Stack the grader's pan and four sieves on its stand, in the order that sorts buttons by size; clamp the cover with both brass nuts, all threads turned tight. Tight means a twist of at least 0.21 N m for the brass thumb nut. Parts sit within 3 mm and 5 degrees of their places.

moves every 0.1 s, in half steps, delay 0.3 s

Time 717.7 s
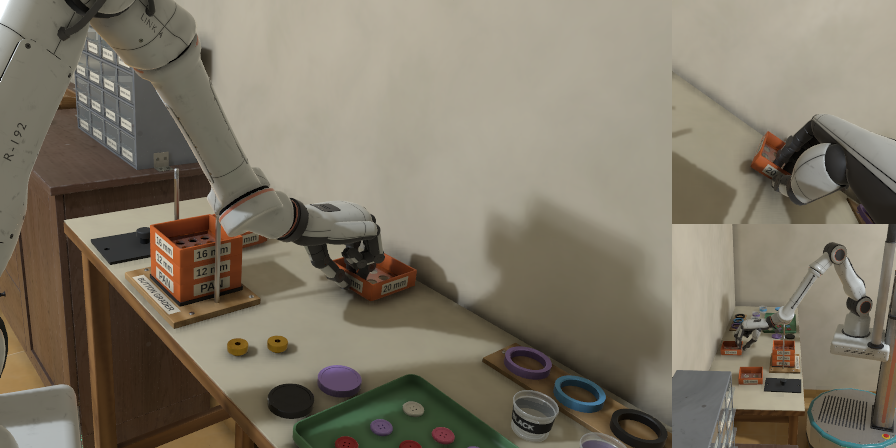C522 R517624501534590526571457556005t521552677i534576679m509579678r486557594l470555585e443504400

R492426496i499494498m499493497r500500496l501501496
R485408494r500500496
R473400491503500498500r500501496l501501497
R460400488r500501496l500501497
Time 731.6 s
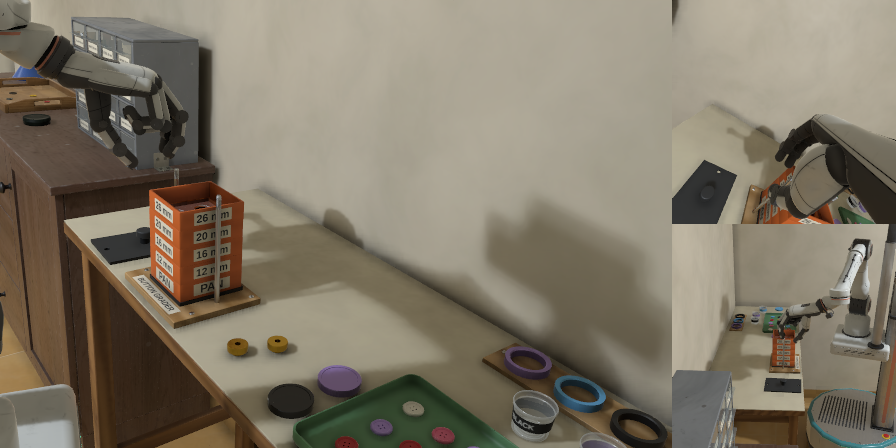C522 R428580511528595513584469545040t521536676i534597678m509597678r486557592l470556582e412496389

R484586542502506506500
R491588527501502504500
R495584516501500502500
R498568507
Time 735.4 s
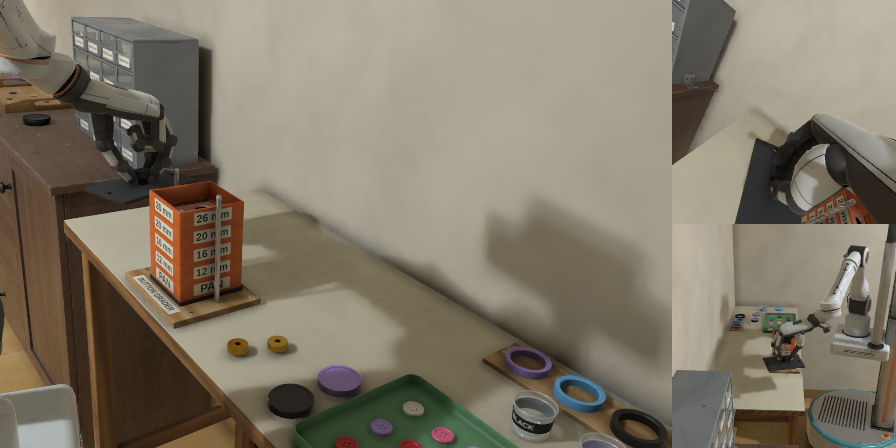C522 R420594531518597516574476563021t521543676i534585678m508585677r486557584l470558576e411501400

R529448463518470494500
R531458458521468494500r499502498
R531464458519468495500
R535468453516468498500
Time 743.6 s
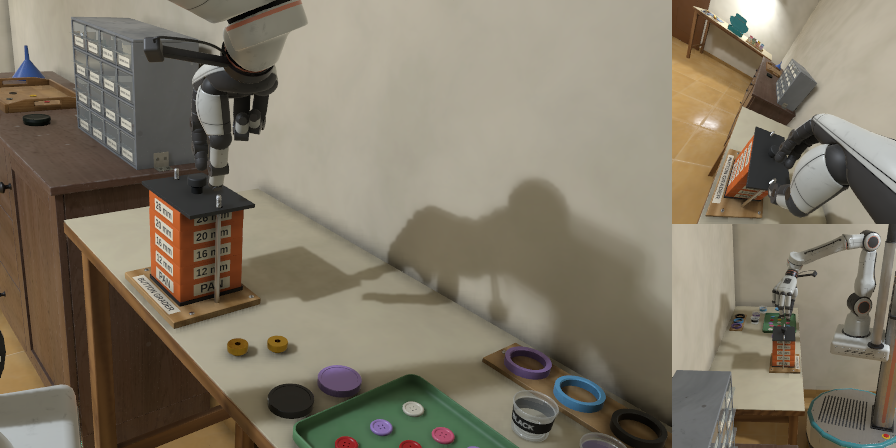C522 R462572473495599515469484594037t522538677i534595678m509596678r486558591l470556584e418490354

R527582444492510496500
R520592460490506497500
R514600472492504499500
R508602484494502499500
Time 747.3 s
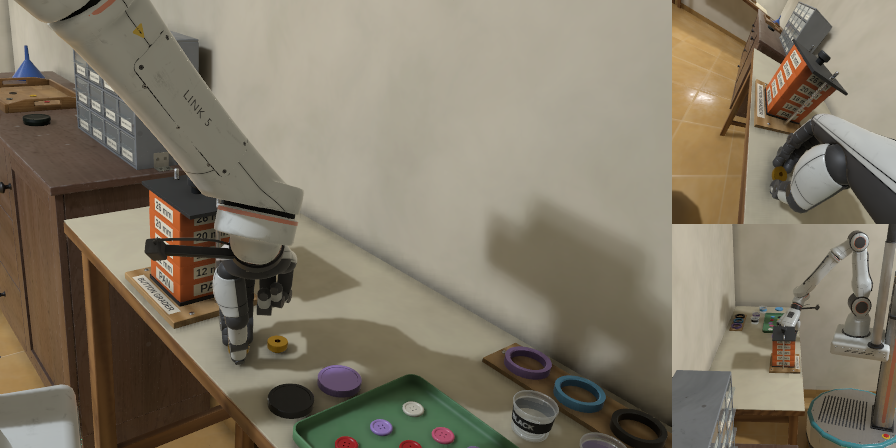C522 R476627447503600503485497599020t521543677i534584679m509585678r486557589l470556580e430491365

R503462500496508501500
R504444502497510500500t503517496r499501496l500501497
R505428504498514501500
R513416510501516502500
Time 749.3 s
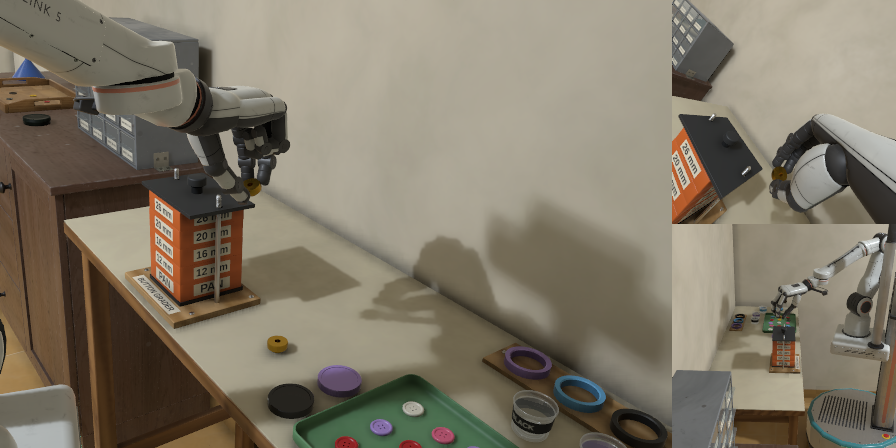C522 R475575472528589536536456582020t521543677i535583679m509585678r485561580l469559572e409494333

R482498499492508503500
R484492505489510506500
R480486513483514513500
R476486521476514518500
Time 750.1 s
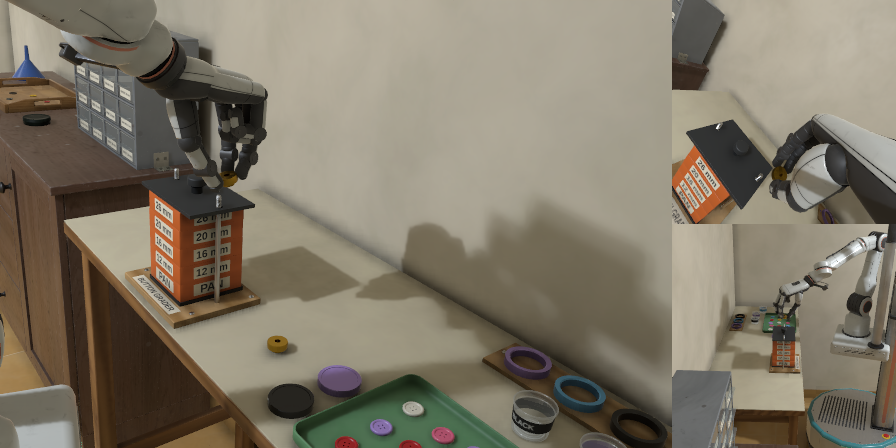C522 R465573474519597514554478582020t521543677i535583679m509585678r485561580l469559572e415493336

R504510502
hold
hold
hold
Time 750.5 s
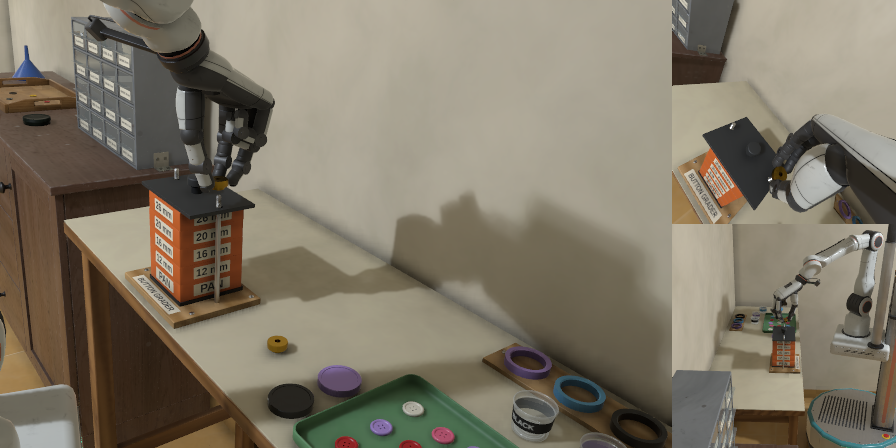C522 R463576477504600500553498585020t521543677i535583679m509585678r485561580l469559572e418490349

R502504499
R502508499
R502512499
R500514497
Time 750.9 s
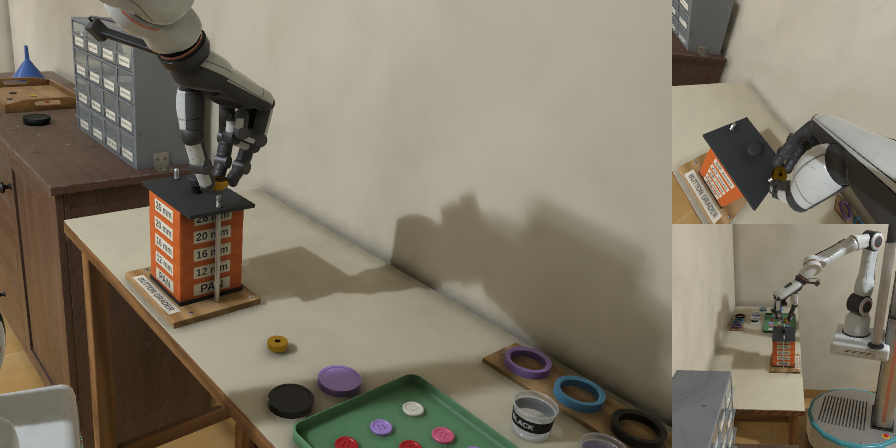C522 R463576477504600501553497585020t521543677i535583679m509585678r485561580l469559572e418490349

R500514497
R500512497t504517495i497489496
R500512497
R500512497
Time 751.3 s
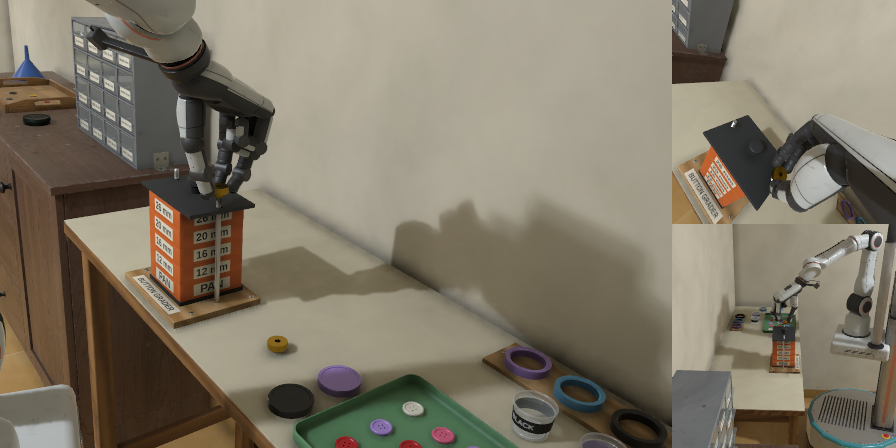C522 R463579477504600501553497585020t521543677i535583679m509585678r485561580l469559572e419490350

hold
hold
R500498497
hold
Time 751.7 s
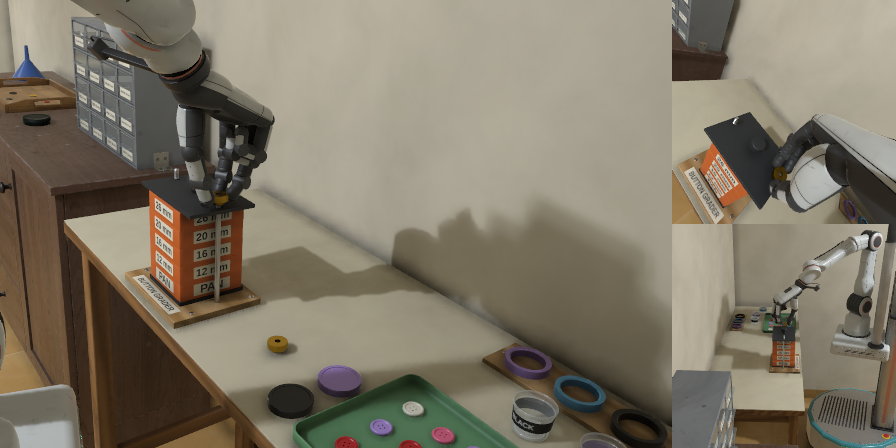C522 R463582477504600501553497585020t522543677i534584679m509585678r485561580l469559572e419490351

Rt502513497i499492497m500496498
Rt501504499i500497499m500498499
Rt500499500i500501500m500501500
R499496498t500499500i499501500m500501500
R506496498t500498500i499502500m500502500
R536498498500500503500t500498500i500502500m500502500
R560500499498500504500t500495500i500507500m500505500r500499502l500499502
R527500515499500506500t499496499i500510499m500507500r500500505
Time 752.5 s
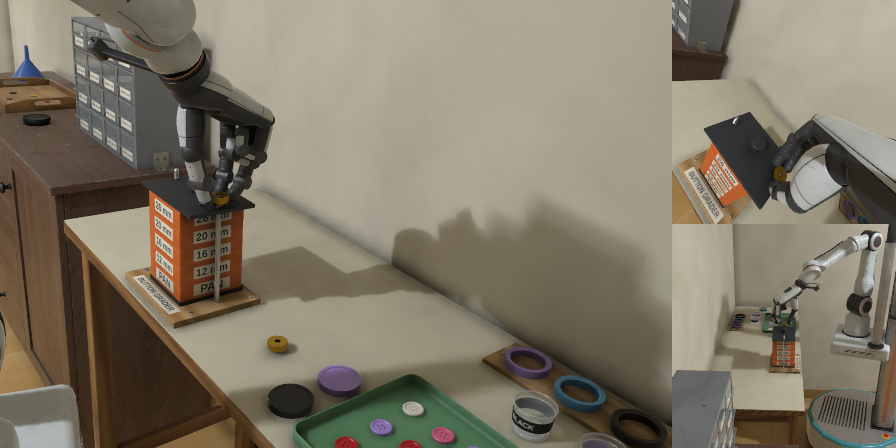C522 R463582477504600501553497585024t522541677i534586679m509587678r485561580l469559572e419490351

R473500531i500507499m500506500r500498505l501497507
R443500534501500502500t500500499r501496506l502496506
R436498529t508506500r501497506l501498507
R445496494t509513499r500498505l501500505
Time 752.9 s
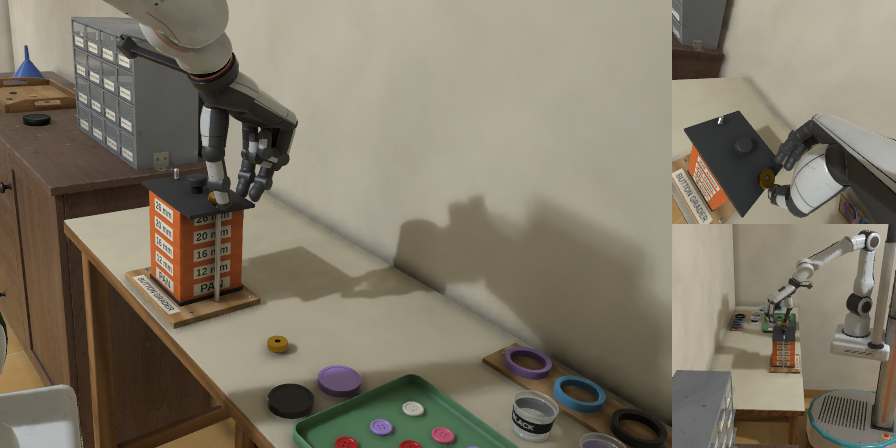C522 R469582479501600500553500585038t517534677i534594678m509593678r485560583l468558574e420490355

R459498453t504508499
R497498440t500503500r500500503l501500503
R536498452t498500500r500500503
R558502458
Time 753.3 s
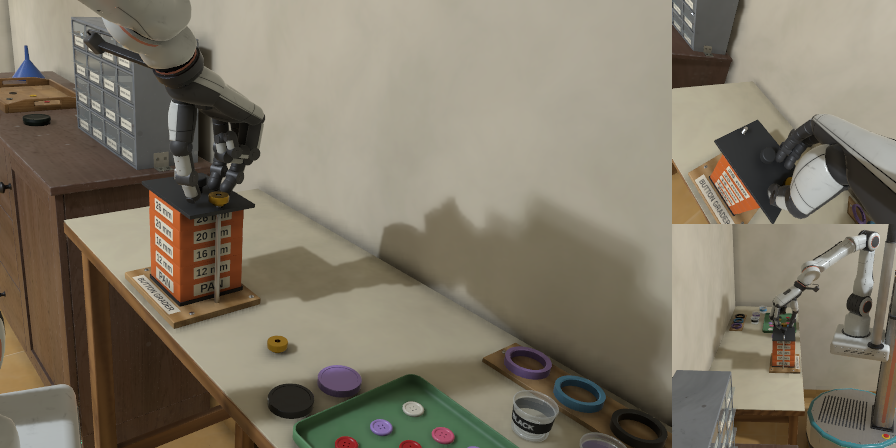C522 R458582483501600500553500585038t522536677i534595678m509595678r486557590l469555582e420490355

R560502467m499488497r500501501
R554504501i498492499
R542502541i498490499m500499500
R503500553i499498500m500502501
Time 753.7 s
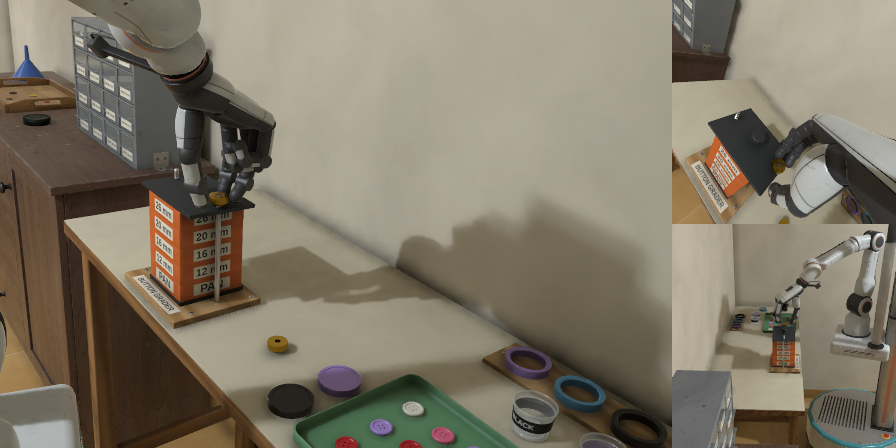C522 R464582472500600501552499585041t521538676i536603679m509596678r486556593l470555585e417491347

R466500544m500502500
R443498534
R433498528t511504501
R441498495t516512500
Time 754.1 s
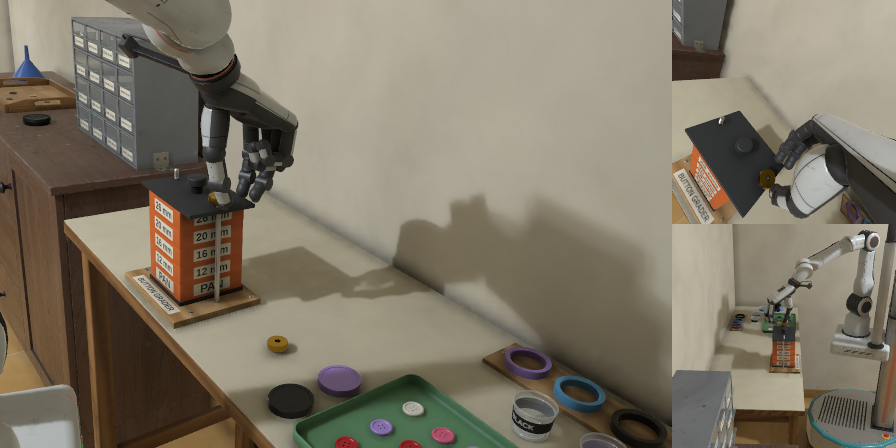C522 R469582479500600500553500585037t516536676i533594678m509594678r486557593l470555585e420490356

R460500455t507509499
R498498441t500502500
R538498451t497499500
R558502458
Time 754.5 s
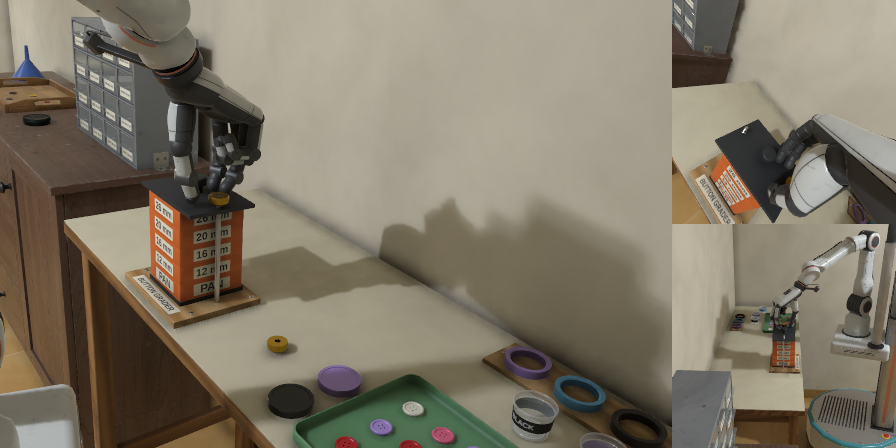C522 R457583481501600500553500585035t524538677i533595678m509595677r486557593l470555585e420490355

R560502467m499488498
R557502499m500493499
R542502541i499491498m500499500
R503500553i500498499m500502500
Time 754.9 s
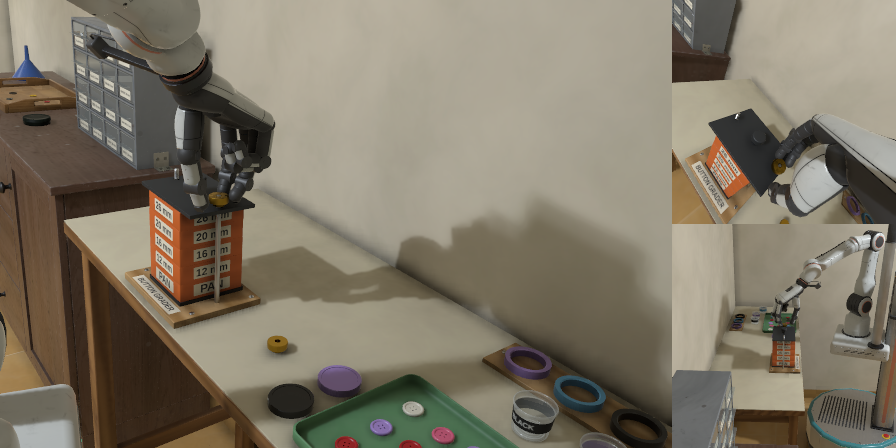C522 R463582473500600501552498585040t522538677i535602679m509599678r486557593l470555585e417491347

R463500544
R442498537i500502500
R436498529t510505500
R444498495t512513499
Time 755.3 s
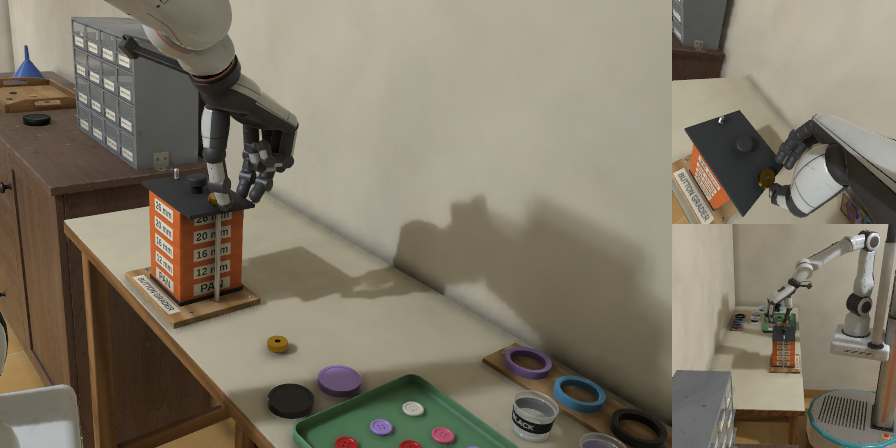C522 R469583479500600500553500585037t516536676i533594677m509594678r486557593l470555585e420490356

R461498452
R499498440t500501500
R538498451
R558502458t498499500
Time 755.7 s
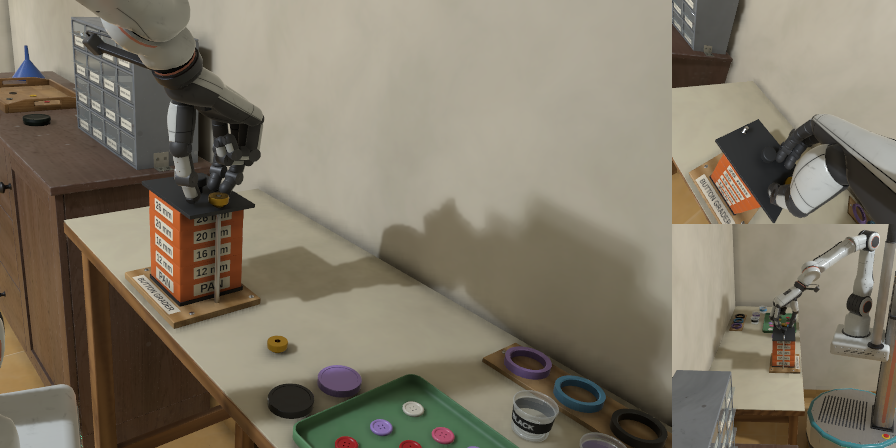C522 R458583482501600500553500585037t522537677i533595678m509595678r486557593l470555585e420490355

R560502467m499488497
R557504502i498491499
R542502541i499490499m500499500
R503500553i500497500m500502500
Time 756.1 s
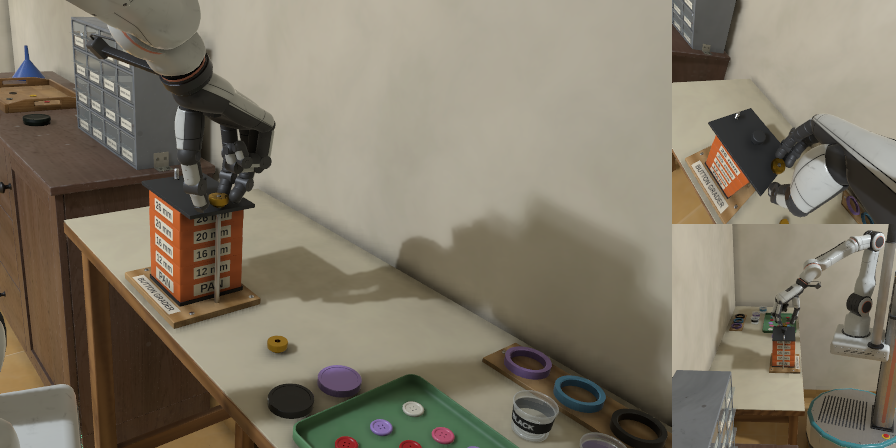C522 R464582472500600501552499585040t522538676i535604679m509596678r486557593l470555585e417491347

R463500544i500501500
R444498535m500501500
R436498529t510505500
R445498494t512513500
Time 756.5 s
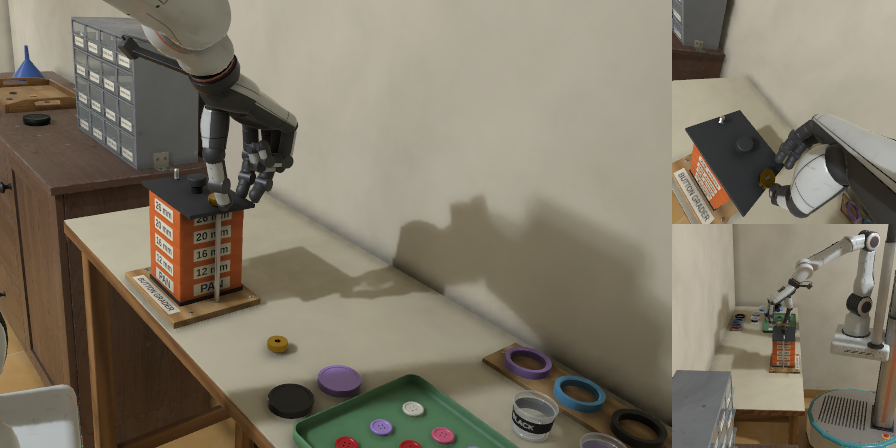C522 R469583479500600500553500585037t516536676i534593678m509595677r486557593l470555585e420490356

R462500454
R498498441t500501500
R538498451t498499500
R560502457t498498500
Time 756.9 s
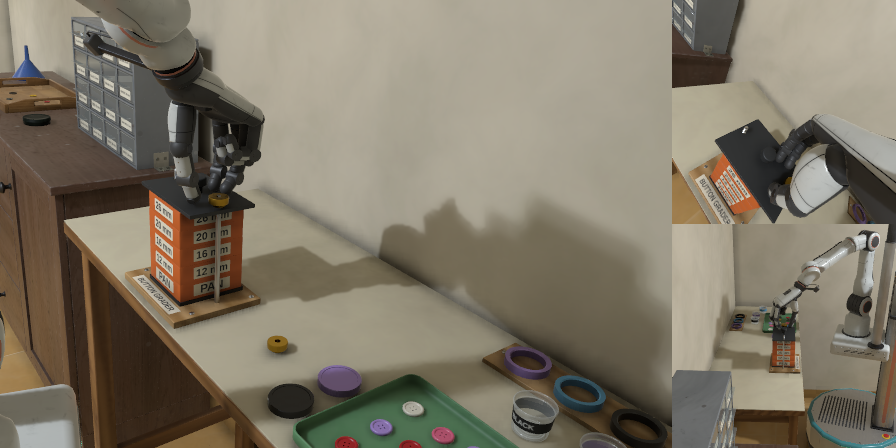C522 R457583481501600500553500585035t523539677i533595678m509595677r486557593l470555585e420490355

R560502467m499489497
R554502501i498492499
R542500541i499490499m500499500
R504500555i500497500m500501501
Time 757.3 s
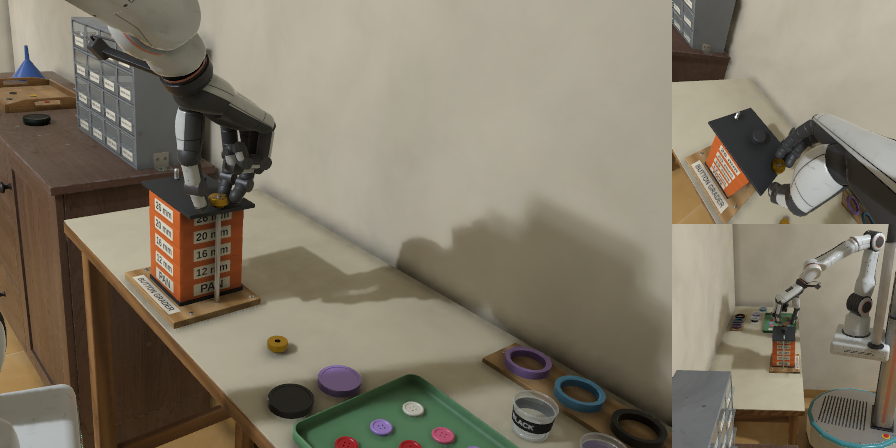C522 R465582472500600501552499585040t522538677i535604679m509596678r486557593l470555585e417491347

R464500542i500501500
R443498534i500502500
R438498527t511505500
R444498495t512513499
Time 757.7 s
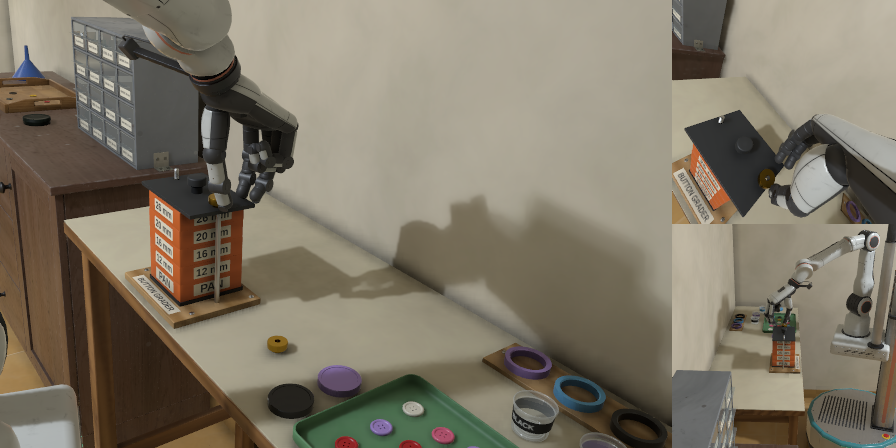C522 R470583478500600500553500585035t520537677i534593678m509594678r486557593l470555585e420490356

R461500452
R499498440t500501500
R539498452t498499500
R560502457
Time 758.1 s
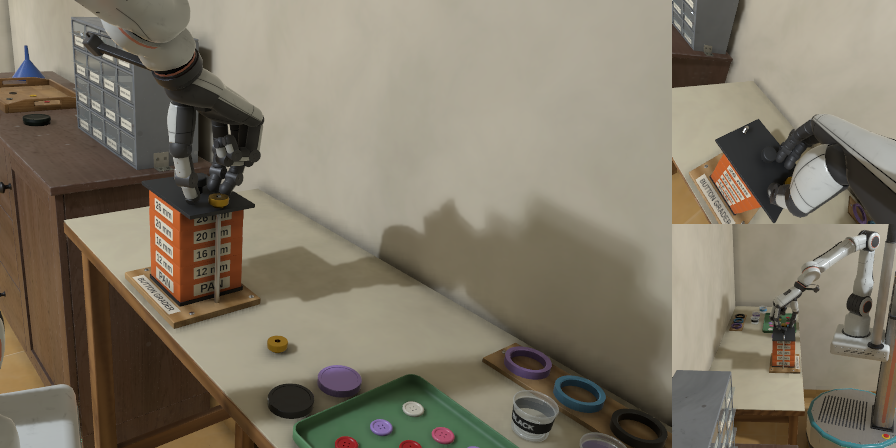C522 R457583481501600500553500585035t523538677i534595678m509595678r486557593l470555585e420490355

R562502465m499488497
R555502503i498492499m500494498
R542500541i498490498m500499499
R503500553i500497499m500502500
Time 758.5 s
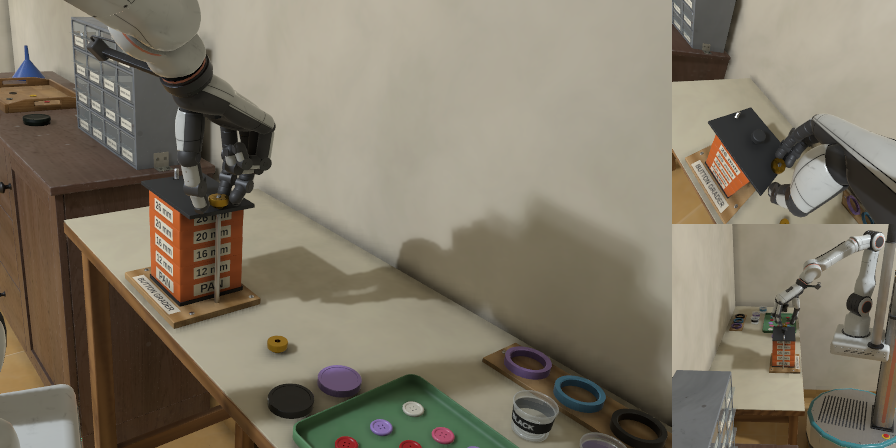C522 R464583472500600501552499585041t522538676i535604679m509596678r486557593l470555585e417491347

R466500544i501500500
R444498535i500502501
R441498528t511505501
R475498494t513512499
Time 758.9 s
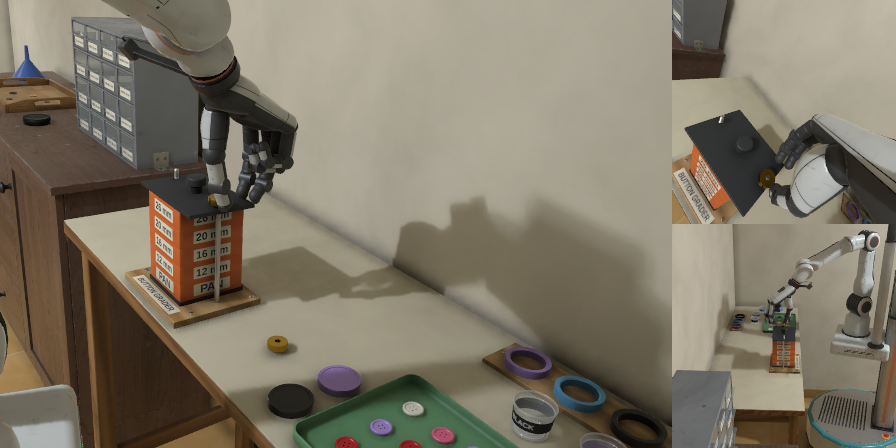C522 R469583479500600500553500585037t516536676i533593677m509594677r486557593l470555585e420490356

R516498455t505508499
R520498457t500501500
Rt498499500
R500500497t498499500
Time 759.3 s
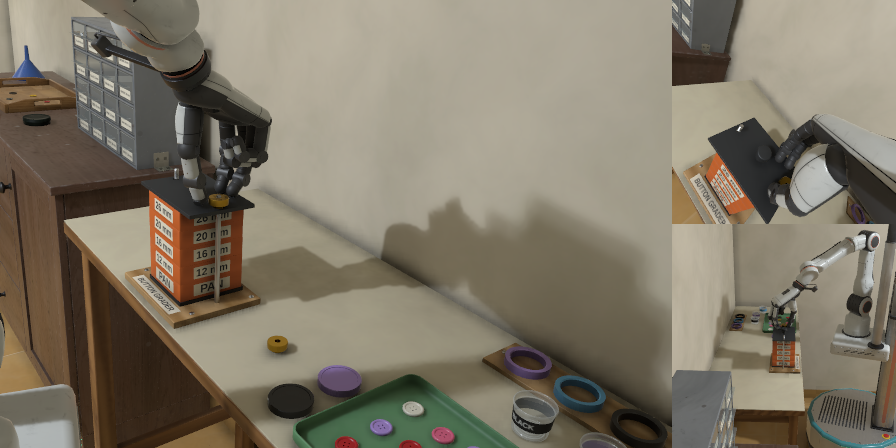C522 R462583481501600500553500585035t523538677i533595678m509595677r486557593l470555585e420490356

hold
R506498498
R536498498
R557500502
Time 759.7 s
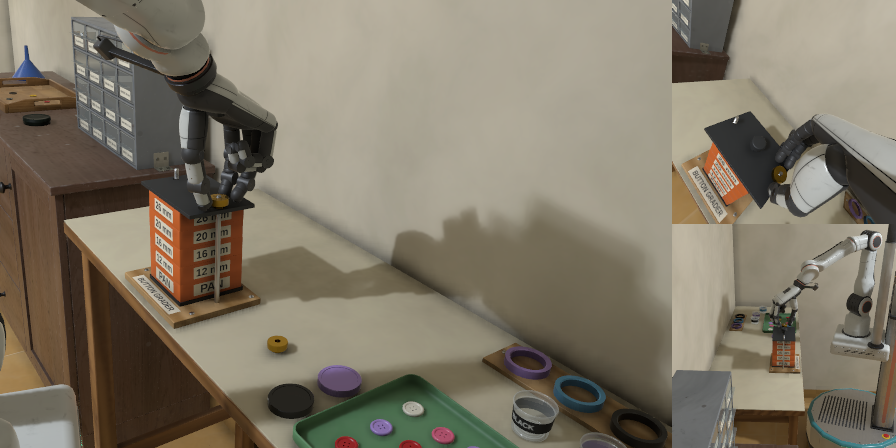C522 R463583477500600501553499585036t522538677i533595678m509595677r486557593l470555585e419490352

R525500516
R470498530
R443498534
R435498530t510505500
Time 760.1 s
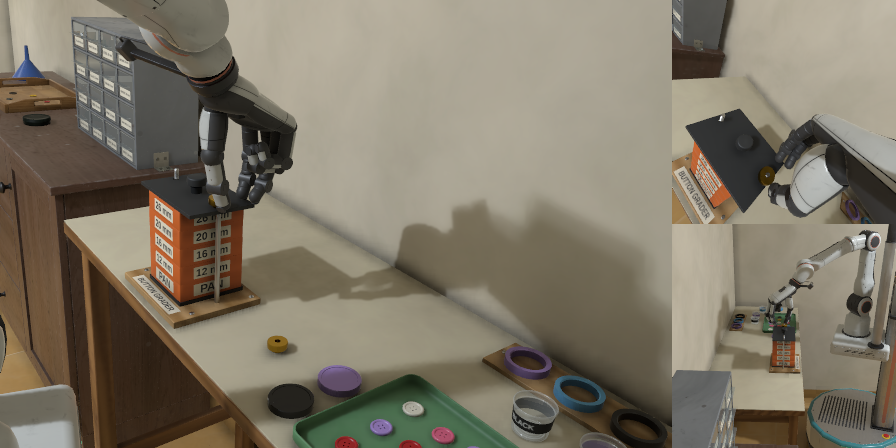C522 R471583478500600500553500585036t522538677i533595678m509595677r486557593l470555585e420490355

R441498495t513513500
R459498453t505509499
R498496441t500501500
R536498452t498499500
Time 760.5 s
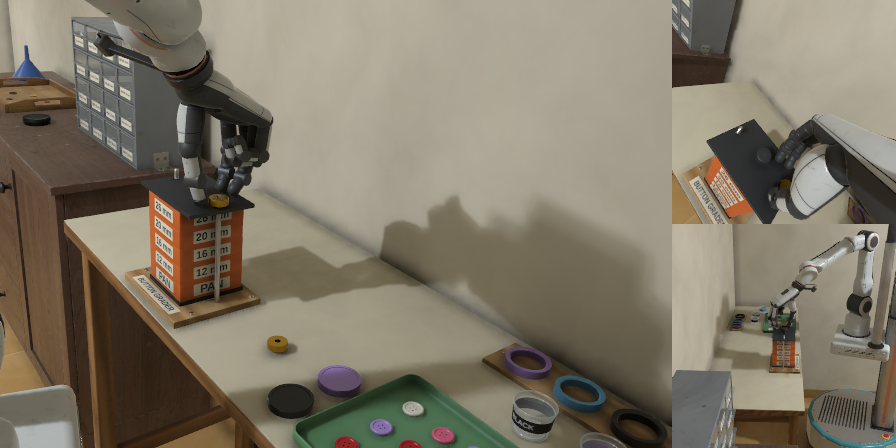C522 R460583484501600500553500585038t521535677i533595678m509595677r486557593l470555585e421490357

R558502458m499493498
R554502466m499488498
R521502501t499499500i499491498
R484500538i499490498m500499500
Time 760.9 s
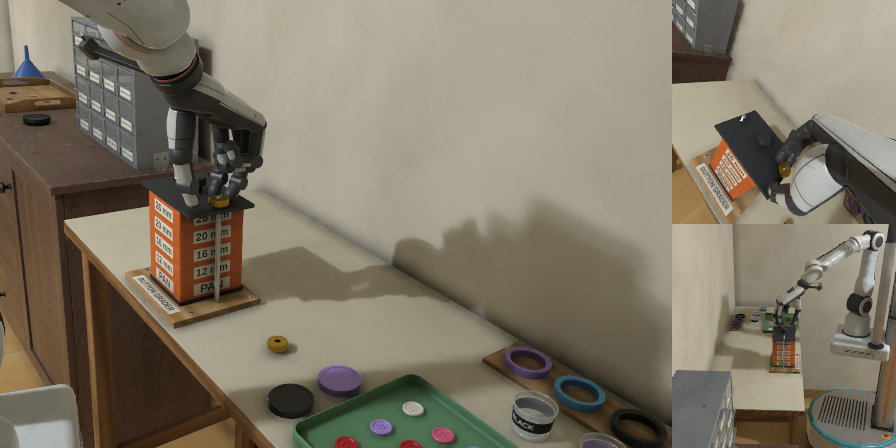C522 R460583475501600501552498585039t523539677i533595678m509604680r486557593l470555585e418490348

R478500537i499492498m500502500
Ri500497499
R499498498500500500500i500501500
Ri500503501
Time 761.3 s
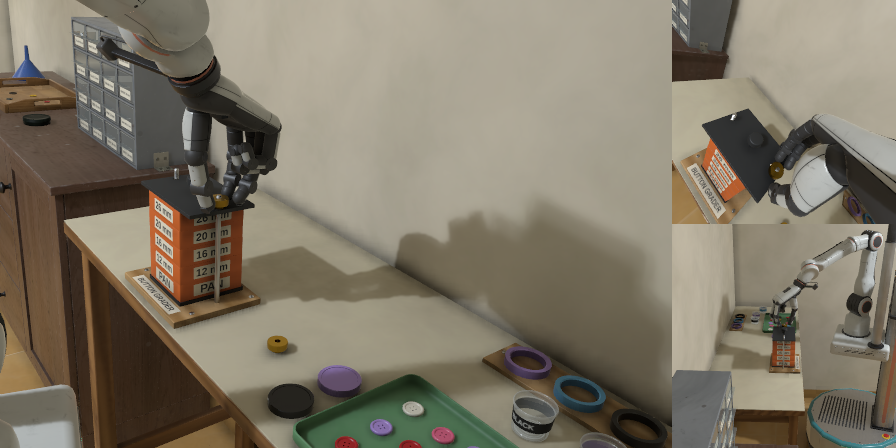C522 R464583476500600500553500585034t522538677i534594678m509593678r486557593l470555585e418490351

hold
R502496499
R504480495502502499500
R510466487503506498500
R532476466500514497500
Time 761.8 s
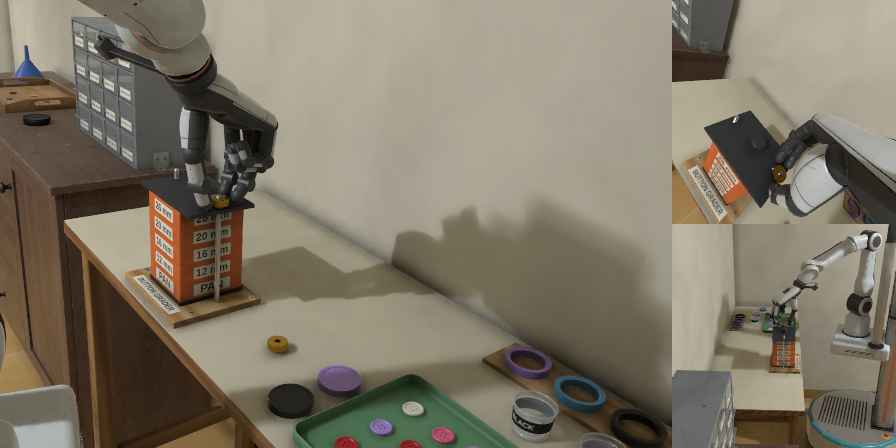C522 R463583477500600500553500585036t521538677i533595678m509595678r486557593l470555585e419490352

R554500446500522497500
R566524435500528497500
R568540431498528497500
R566554435498528497500
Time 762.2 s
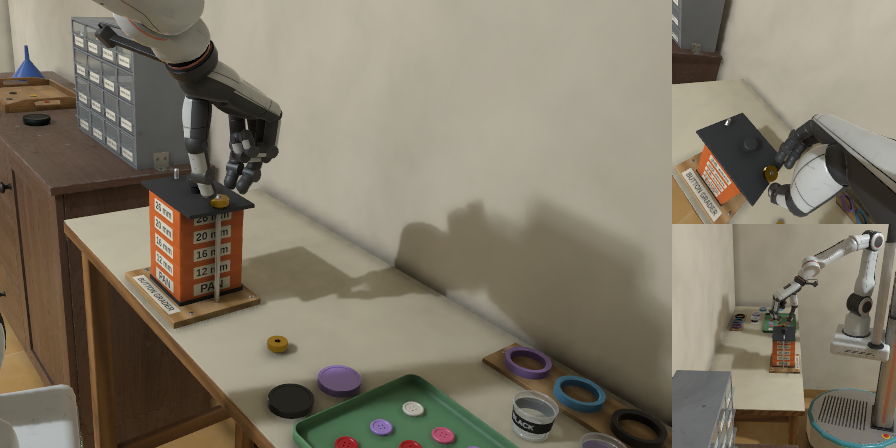C522 R467579474502600501557498582036t521538677i533595678m509595678r486557593l470555585e418490349

R561568438499528496500
R548580451498526497500
R536590462497524500500
R523598475497522500500
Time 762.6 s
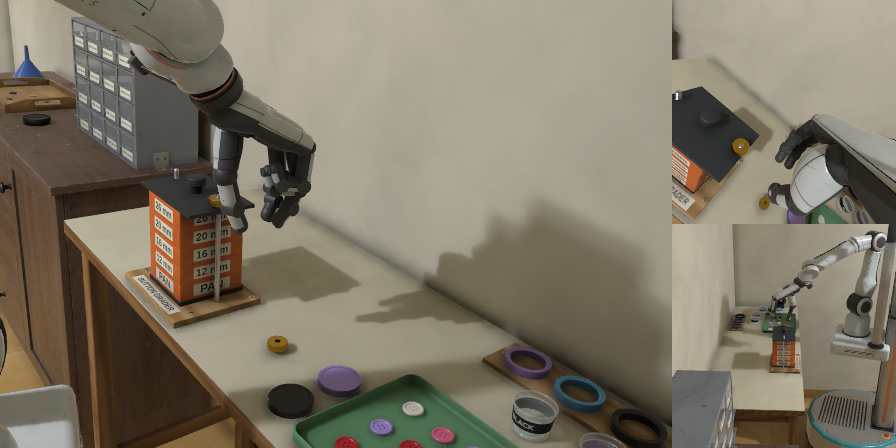C522 R481587460503600501573498568036t521538677i533595678m509595678r486557593l470555585e415491345

R512598486497518500500
R502578493499512498500
R499554496500508497500
R498528497
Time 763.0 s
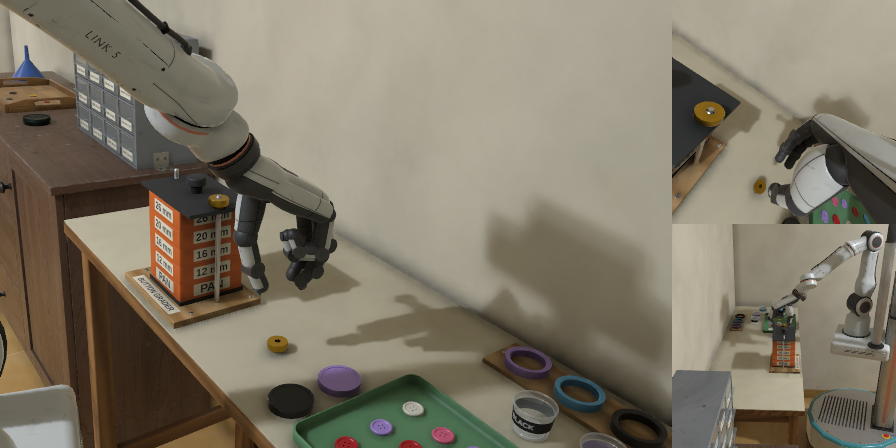C522 R490606451502600499584498554036t521538677i533595678m509595678r486557593l470555585e418490353

R499508498500502497500
hold
hold
R499512498
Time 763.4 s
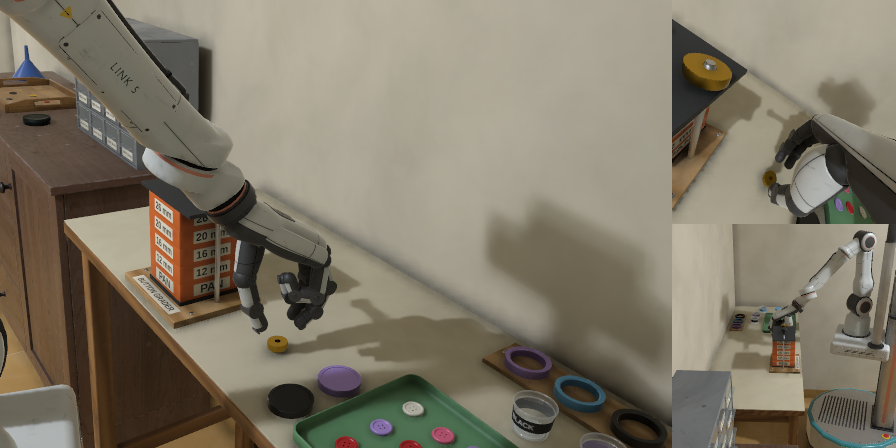C522 R490618451503600499588498548036t521538677i533595678m509595678r486557593l470555585e423490361

R497524500
R499530498
R499528498502500499500
R499524498
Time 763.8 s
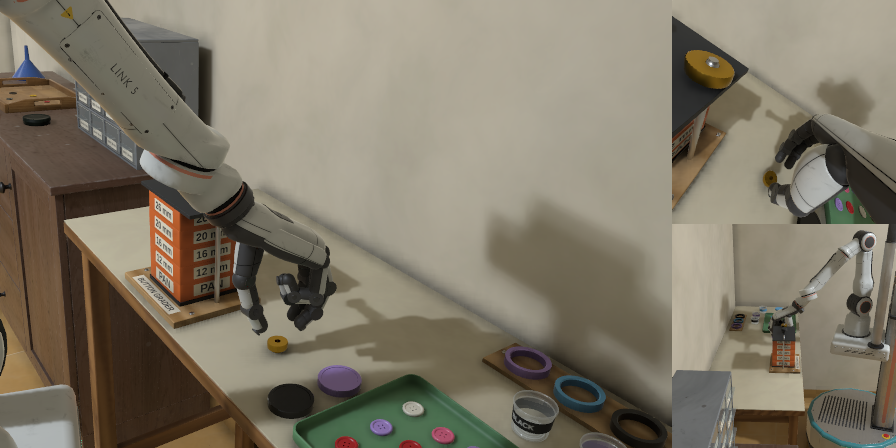C522 R490619451504600499588497547036t521538677i533595678m509595678r486557593l470555585e423490362

R499520498
R500510497
hold
hold
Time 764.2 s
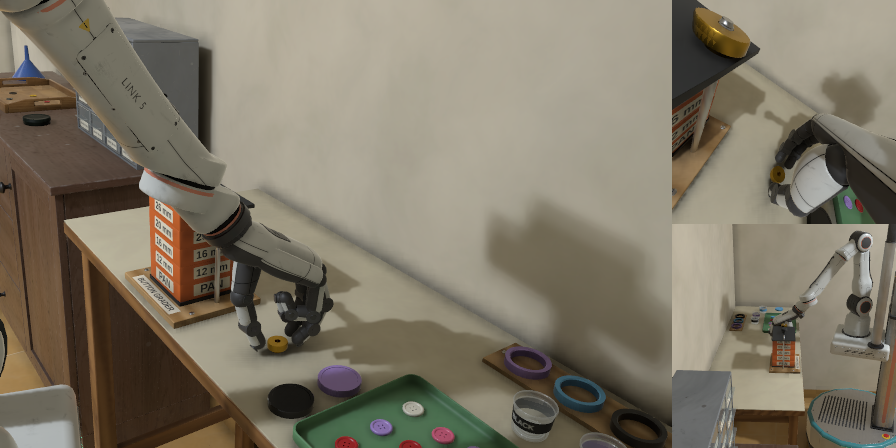C522 R490626451504600499588497547036t521538677i533595678m509595678r486557593l470555585e426490367

R500502497t500503500i500497500m500497500
R500504497t500505500i500495500m500495500
R500502497
Rt500506500i500495500m500495500
Rt500506500i500495500m500495500
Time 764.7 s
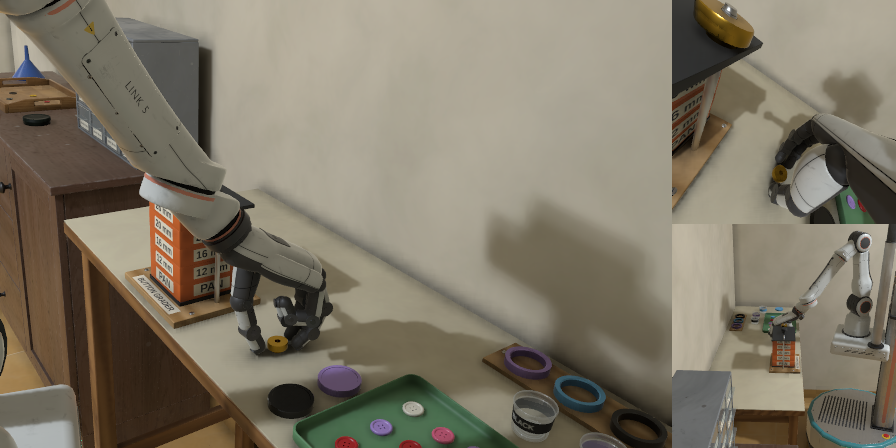C522 R490627451504600499588497548035t521538677i533594678m509595678r486557593l470555585e426491368

Rt500506500i500495500m500495500
Rt500508499i500495500m500495500
Rt500504499i500499500m500499500
Rt501509498i500498499m500498499r500500499l500500499
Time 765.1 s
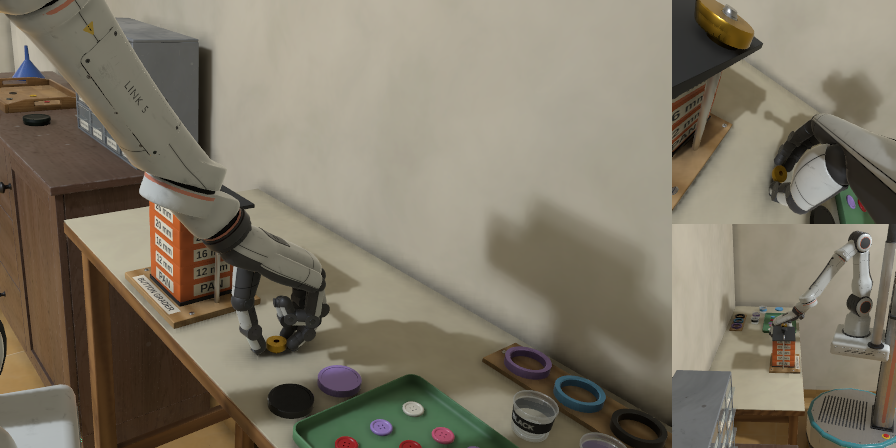C522 R489627451504600499588497548026t521540677i533588678m509588678r486557593l470555585e426491367

Rt501514496i499496498m500496497r500500496l500500496
Rt502518495i499493498m500494497l501500496
Rr500500496l501501496
Rt501515496i499493498m500493498r500500496l501501496
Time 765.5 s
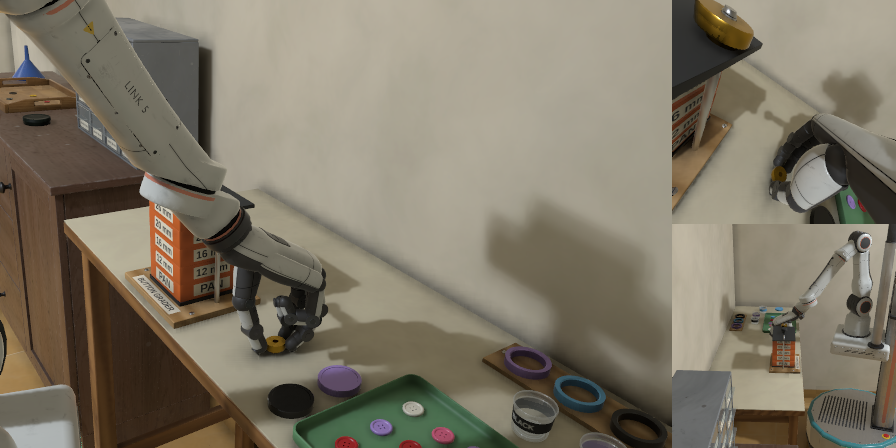C522 R489627451504600499588497548023t521541677i534586678m509586678r486557593l470555585e426491367

R500496497r500500496
R500488497r500501496l500501497
R502472499r499501496l500501497
R503454500500500500500
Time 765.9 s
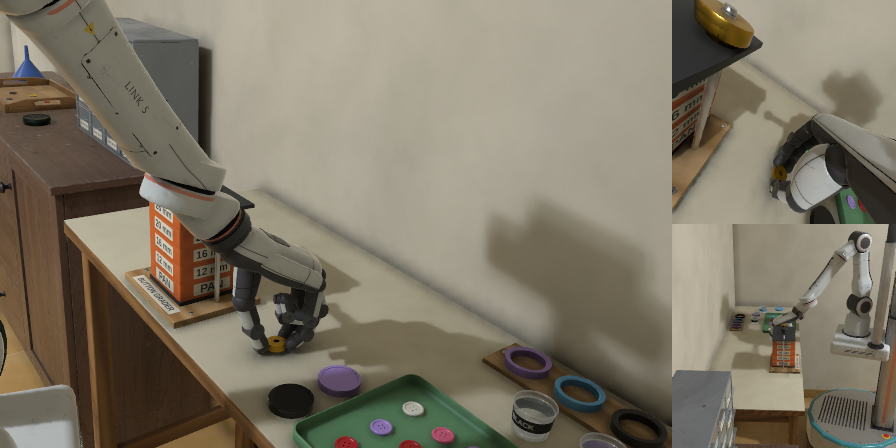C522 R489627451504600499588497548020t521544677i534585678m509586678r486557588l470556580e426491368

R498434501m500493497r499501496l500501497
R495416504499498498500
R492404509500496497500
R487400515502494499500r500502498l500501498
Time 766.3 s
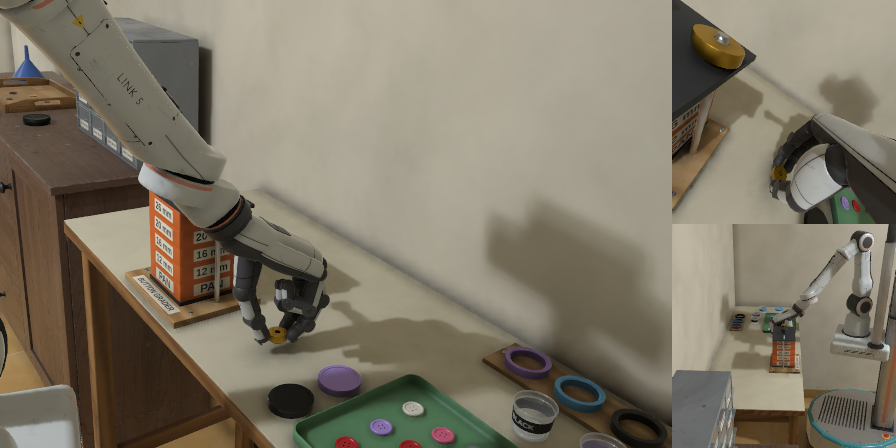C522 R490623451504600499588497547020t521544677i534585678m509586678r486558584l470558576e424490363

R477402523501492502500
R472406532500490503500
R463412541500486503500
R456418548500482503500
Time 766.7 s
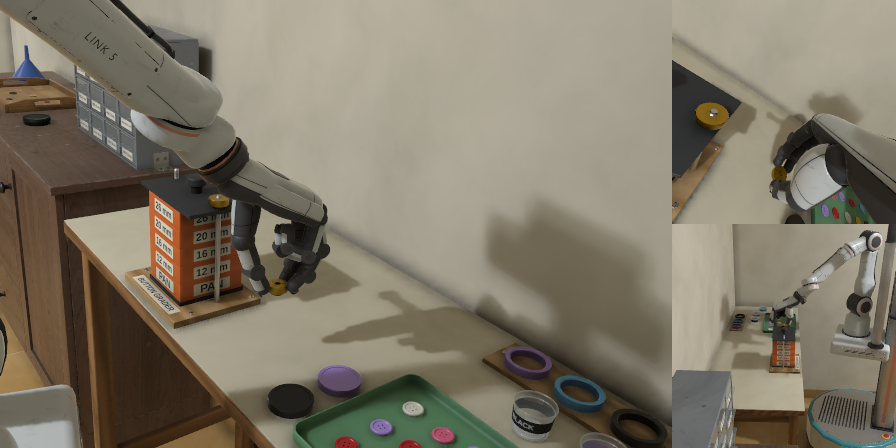C522 R488602453506600500587495549020t521544677i534585678m509586678r486559580l469559573e418490351

R450428553500480503500
R447438559500478503500
R441448565500478503500
R439456569500478503500
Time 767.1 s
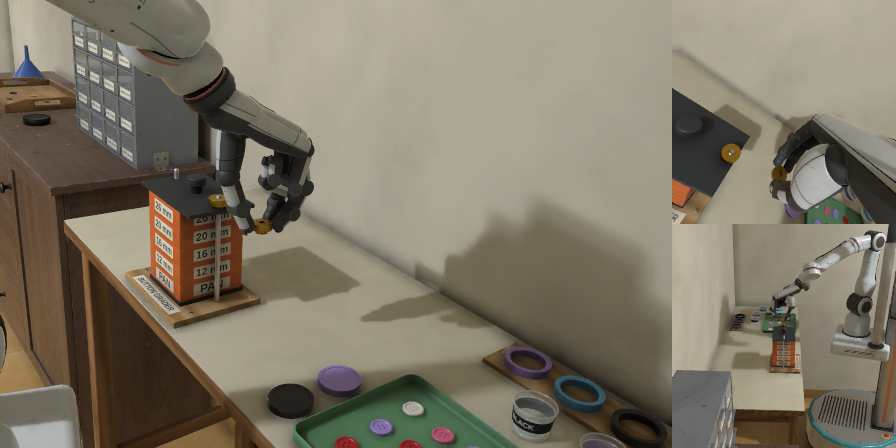C522 R480583462505600501581495558020t522544677i534585678m509586678r486560579l469559572e416491346

R438462567500476503500
R435464570500474503500
R435466570501476502500
R435468570503478500500
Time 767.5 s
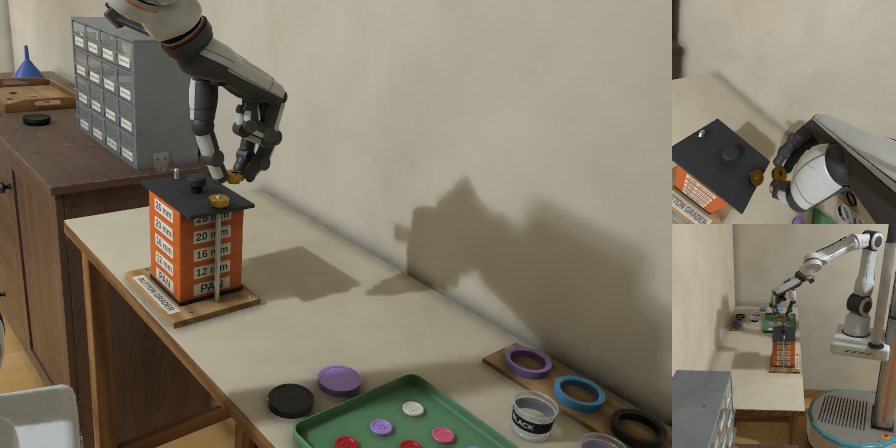C522 R468571476504600500571497570020t522544677i534585678m509586678r486560579l469559572e419490350

R434480571506478501500
R437498569506478501500
R450532556501482502500
R467560536498488501500
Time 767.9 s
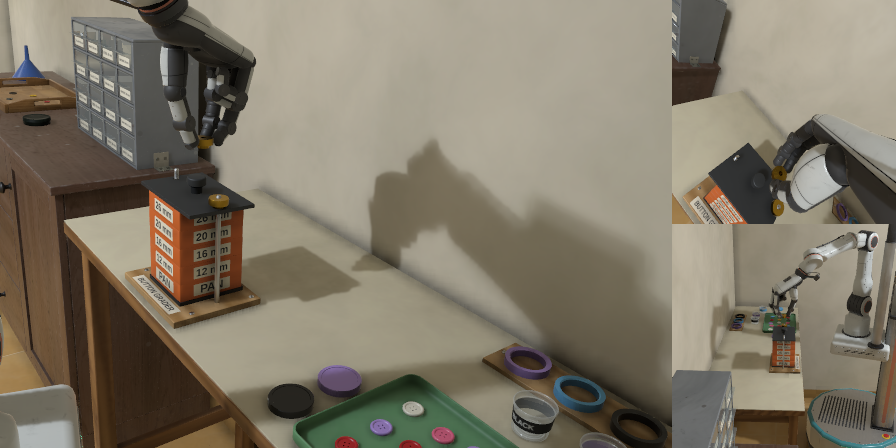C522 R453564491504600500557497582020t522544677i534585678m509586678r486560579l469559572e421490360

R483564518500492503500
R494548505
R500524497504500502500
hold
